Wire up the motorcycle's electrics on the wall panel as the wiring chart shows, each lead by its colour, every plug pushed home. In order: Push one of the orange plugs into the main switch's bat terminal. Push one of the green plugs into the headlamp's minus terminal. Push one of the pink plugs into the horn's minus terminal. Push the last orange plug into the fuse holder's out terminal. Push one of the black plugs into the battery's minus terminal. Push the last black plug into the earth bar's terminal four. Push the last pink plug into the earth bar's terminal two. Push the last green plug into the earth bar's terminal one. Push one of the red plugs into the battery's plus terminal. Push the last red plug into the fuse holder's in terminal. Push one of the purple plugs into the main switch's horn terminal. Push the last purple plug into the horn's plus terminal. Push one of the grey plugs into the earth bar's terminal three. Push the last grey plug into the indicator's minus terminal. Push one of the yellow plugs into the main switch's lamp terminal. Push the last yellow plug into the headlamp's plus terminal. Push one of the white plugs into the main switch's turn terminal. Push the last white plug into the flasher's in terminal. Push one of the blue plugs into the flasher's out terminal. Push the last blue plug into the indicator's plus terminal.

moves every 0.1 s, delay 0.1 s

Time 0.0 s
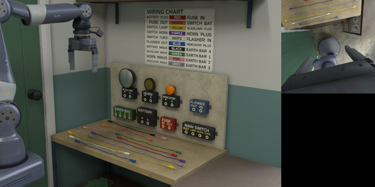C512 R438554619500600500583500444110e374493565

hold
B504500498
B516499494
B531498489
B544497484
B552496481
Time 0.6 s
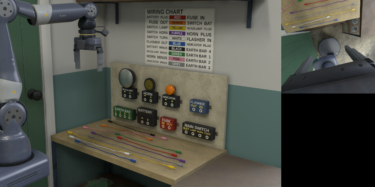C512 R445554625500600500582500442110e379493570

B557496479
R501500500 B557496479
B551496481
B541497484
B528498489
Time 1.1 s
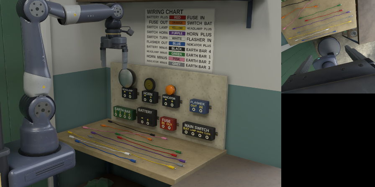C512 R470554641499600499577500436110e399493592

B514499495
hold
hold
hold
hold
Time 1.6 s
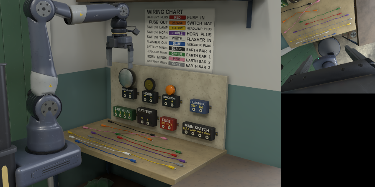C512 R474554643500600500576500435110e404493597

hold
R500504499e499505500
R500510499e499511500
R500516499e500517500
R500521500e500520500
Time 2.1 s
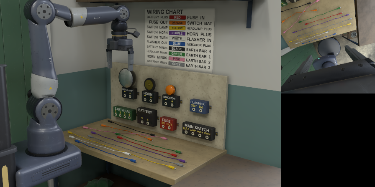C512 R474557644500600500576500435110e404495597

R500525500e500521500
R500526500e500521500
R500523499e500521500
R500519499e500520500
R500519500e500520500
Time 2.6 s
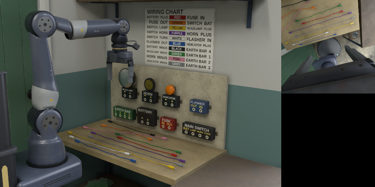C512 R474571643500600500576500435110e404507597

R500521500e500521500
R500521500e500521500
R500520499e500520500
R500518499e500520500
R500519500e500521500
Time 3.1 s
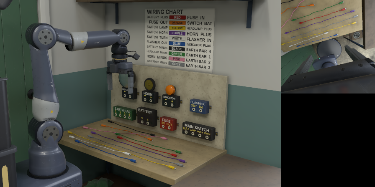C512 R474582643500600500576500435110e404518597

R500519500e500521500
R500520500e500521500
R500521499e500521500
R500519499e500521500
R500515500e500521500
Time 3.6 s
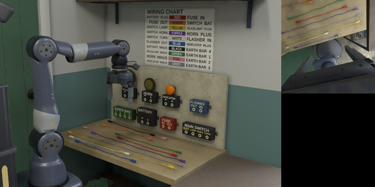C512 R474593643500600500576500435110e404529597

R500509500e500515500
hold
hold
hold
hold
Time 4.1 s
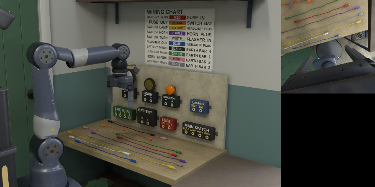C512 R474596644500600500576500435110e404535597

R501502501501500499460
R505506509504502496460
R510510517508504492460
R512513522511504489460
R513514523512504487460
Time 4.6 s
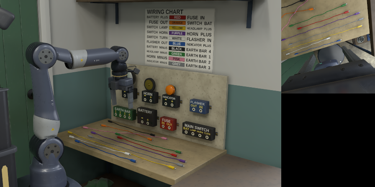C512 R477599649508599508574499432087e403535596

R513514524512505487460
R513513524512505487460
R513513524512505487460
R513513524512505487500
R513514524512505487500
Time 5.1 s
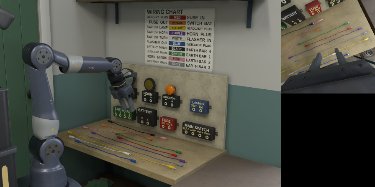C512 R484607662533591527567498425042e401535594

R513514523512505488500
R511512521511504489500
R508509516509503491500
R504505509505502495500
R502503503502501498500
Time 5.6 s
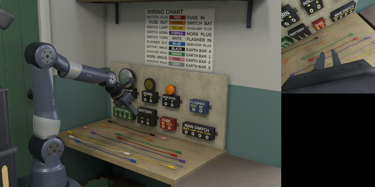C512 R489613673551576539560500420024e403535596

hold
R500500500
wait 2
R503507507500507501500
R506514513500514502500
R508517517500517502500
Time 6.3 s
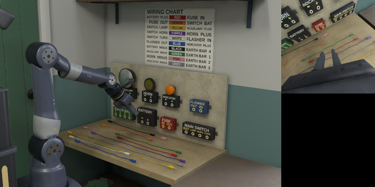C512 R490615674553576537557500418024e405535598

R508517516500518502500
R507517516500518502500
R507517516500518502500
R508517516501519502500
R508517516501519502500
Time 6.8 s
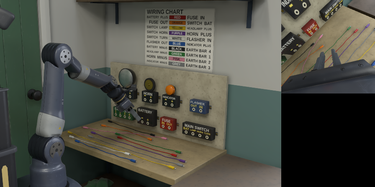C512 R494624683560578517526501404024e416538613

R507517516500518502500
R507518516500518502500
R506517515500518502500
R506516515500518502500
R506517516500518502500
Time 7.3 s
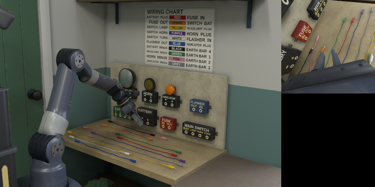C512 R498634693559581496491502400024e425546632

R507517515500518502500
R507517515500518502500
R506517515501517502500
R505515515501516502500
R504512513500514502500
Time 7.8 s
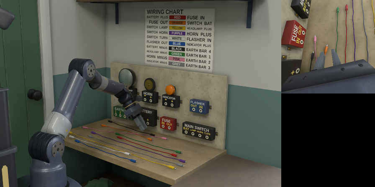C512 R502644702551583477458501409024e434559649

R503507507500508501500
R502503501
hold
R500500498500500500500
R500499499
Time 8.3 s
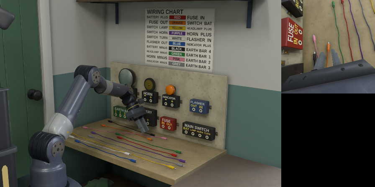C512 R503647705546584470446500416024e438566655

hold
R501500498500501500500
R505508495500507500500
R510516491500513500500
R512518490500510500500
R510515491500505500500
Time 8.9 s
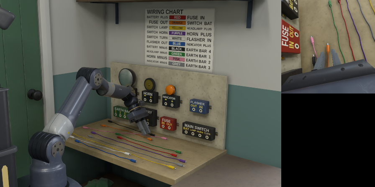C512 R506651704543584466437500422024e440569657

R506509494
R503505496
R502503497
R502503498
hold
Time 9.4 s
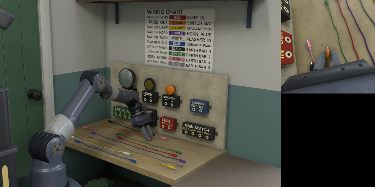C512 R509656701541584463434500425025e443572658

hold
R500501499
R499500500501500500475
R499499500
hold
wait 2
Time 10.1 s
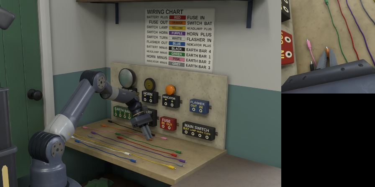C512 R509656701541584464434500425011e443572658

hold
hold
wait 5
R498488498500499500500
R498479497500497500500
R504482490500491500500
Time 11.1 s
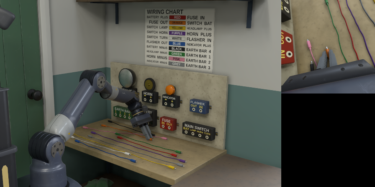C512 R508654701541584464435500424010e443571657

R510489483499485500500
R512493479500483500500
R512494479500482500500
R513494478500482500500
R512494478500482500500
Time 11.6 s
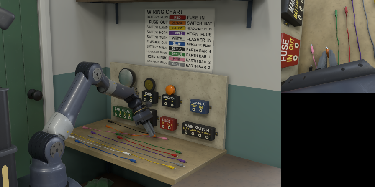C512 R513648693549584476457500410010e440560646

R511494479500482500500
R512494479500482500500
R512494479500482500500
R512494479500482500500
R512494479500482500500
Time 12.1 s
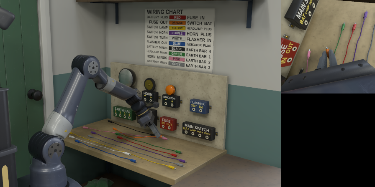C512 R520646682554584494490499401010e439551633

R512494479500482500500
R513494480500482500500
R515494481500482500500
R518495486500482500500
R520496491500482500500
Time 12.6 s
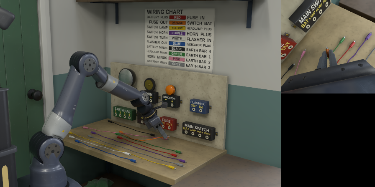C512 R527643671553584513525500403010e439547622

R521498501500482500500
R521499510500482500500
R518500516500482499500
R516500519500481499500
R515501519500481500500
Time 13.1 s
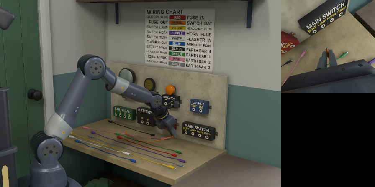C512 R538642673545584530556500417010e448551620

R515501519500482500500
R514500518500488500500
R512500514500494500500
R507500508
R502499503
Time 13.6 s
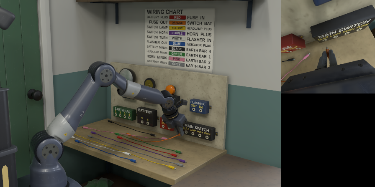C512 R546643683535584541575500434010e457558624

hold
hold
hold
R504499504501499499500
R507499509
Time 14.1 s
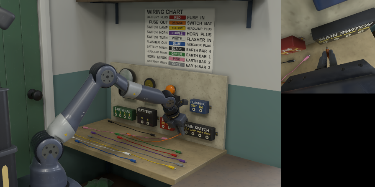C512 R547643684535584541575500434010e458559624

R507499510501499500500
R507499509
R507499508
R508498510
R507499509
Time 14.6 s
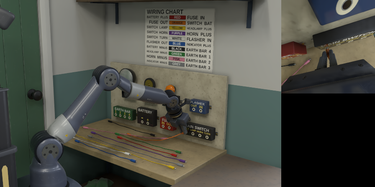C512 R550643688534584542576501435010e461563627

hold
hold
R501498501
R498499498
hold
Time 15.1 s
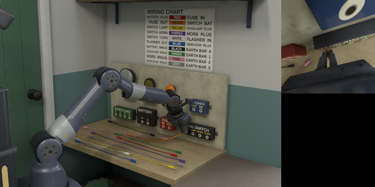C512 R551643689535584541576501435010e462563627

R498499498
hold
hold
R498499498500500500512
hold
hold
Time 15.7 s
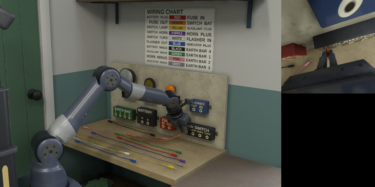C512 R551643689536583542576500435015e461563627

hold
hold
hold
R492491492
R485482483500499500500
R482474480500494500500
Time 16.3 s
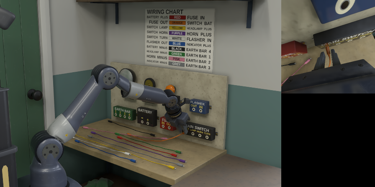C512 R549640686536583542576500435022e460561626

R480473483501489500500
R473476493501485500500
R466484505501483501500
R463491513501482501500
R463495517502482500500
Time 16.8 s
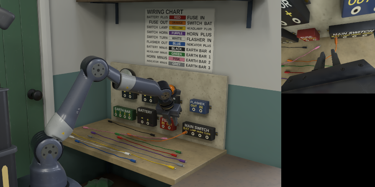C512 R534629683524583551590502456022e450551618

R463498519502482500500
R464499519502483500500
R463500521502482501500
R464499520501482501500
R464499520501482500500
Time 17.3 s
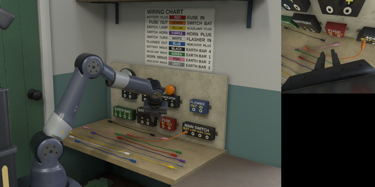C512 R514629694504581559599503489022e445548619

R464499519502482500500
R464500519502482500500
R464499519502482500500
R464499519502482500500
R463499519502482501500
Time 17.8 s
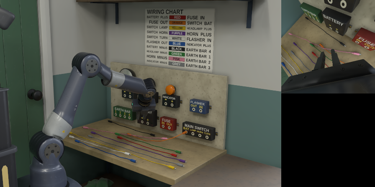C512 R492628706482579559596502527022e441548624

R464501519501482501500
R465503519501482500500
R467510518502482500500
R472518515502482500500
R479527511502482501500
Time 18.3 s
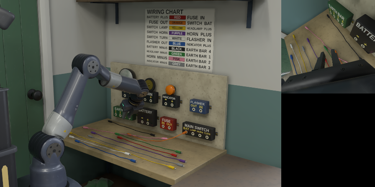C512 R475632715465577553584501555022e440550630

R488532506502483501500
R493530503501486500500
R496521501501489500500
R498512500501494500500
R499504500
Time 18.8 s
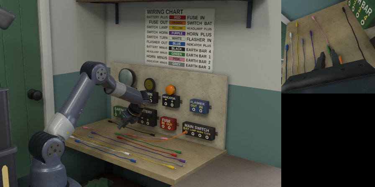C512 R470646718451576543566500575022e447559640

hold
hold
hold
R494508502500497499500
R489517505499494499500
R488518506
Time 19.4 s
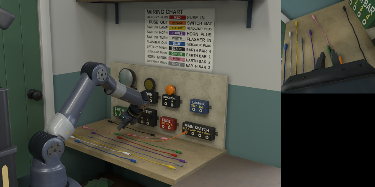C512 R469648719451576542565499576022e447561641

R491514506500499500500
R494509504
R496504502
R498501500
hold
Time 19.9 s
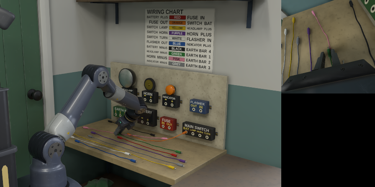C512 R465655722449577540562500579022e448564645

hold
R500499499500500500478
hold
hold
hold
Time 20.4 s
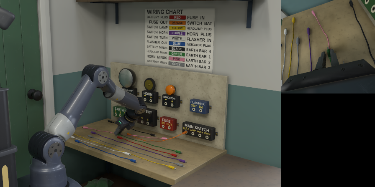C512 R464655722449577540562500579013e448564646

hold
hold
hold
hold
R501494498
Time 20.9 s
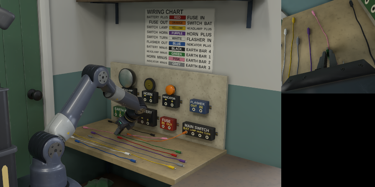C512 R465655722449577540562500579010e448564646

R502489498
R502486498
R501485497
R501489497
R501495499
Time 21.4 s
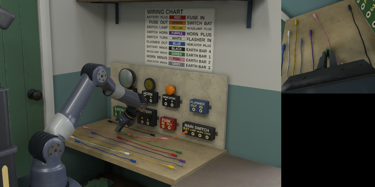C512 R465650721449577540562500579010e447562644

hold
R499499499
hold
hold
R500490499500503500500
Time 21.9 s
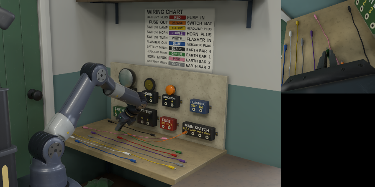C512 R466649721449577540562500579010e446561643

R500481498500507500500
R496477500501512500500
R491479504501516500500
R488479506500518500500
R489478506500518500500
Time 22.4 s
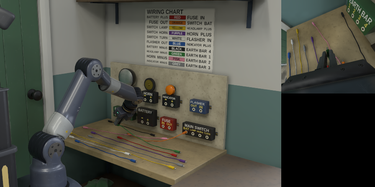C512 R464641722457576548574500567010e441554638

R489478506500518500500
R490478506500518500500
R489479505501518500500
R489478505501518500500
R490478505500518500500
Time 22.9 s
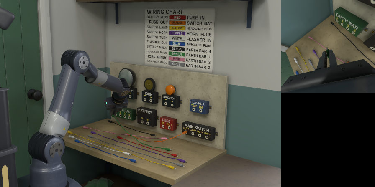C512 R458629725476576560593500537010e428545630

R490479506500518500500
R490479506500518500500
R491478508500518500500
R494479510500518501500
R497481513500518501500
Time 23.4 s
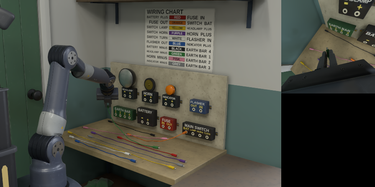C512 R452618729498576564600500504010e417540622

R503484516500518500500
R508488518501518500500
R512493518501518500500
R515496518501518500500
R516499518501518501500
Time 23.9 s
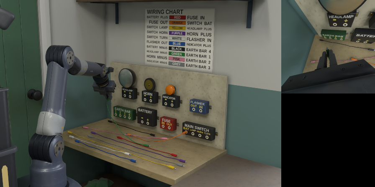C512 R455610738520576562595500470010e415541626

R517500518500519501500
R517501517500518500500
R517500516501517499500
R516500515500512500500
R512500513500506500500
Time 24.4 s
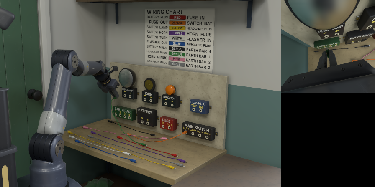C512 R464611748539576552580500440010e417547639

R508500507
R503499502
hold
hold
hold
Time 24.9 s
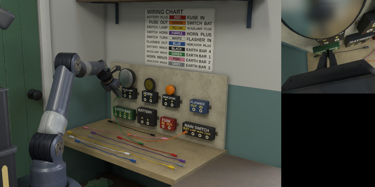C512 R468611752542576550576500435010e419550644

hold
R504498503500501500500
R508498507499501501500
R508499508
R508499507
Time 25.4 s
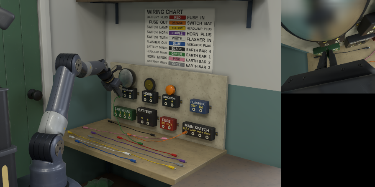C512 R469611754542577549576500435010e420552646

R508499507
R509499509501500499500
hold
R506499505
hold
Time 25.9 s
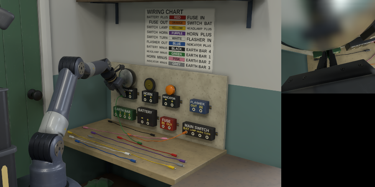C512 R472611757542578547576499435010e422555650

hold
R501499500
R499499498
hold
R499499498
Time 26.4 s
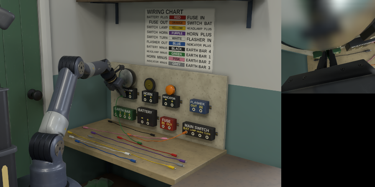C512 R472611757542577549576500435010e421555649

hold
hold
R499499498500500500512
hold
hold
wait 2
